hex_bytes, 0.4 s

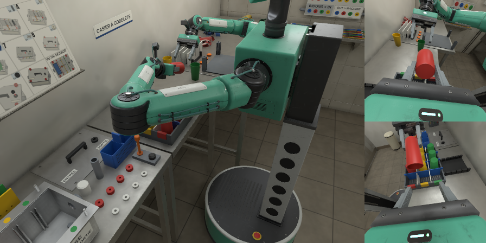R -17 546 1259, -34 59 -73, -90 1 43, 74. L -68 527 1089, 40 40 82, 90 -1 -43, 48. Base. Camera 1618, -2 61 79, 100 4 0

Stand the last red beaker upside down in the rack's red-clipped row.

5C580D7158044467EF54B7B38D48927FD4647F0A75800800800
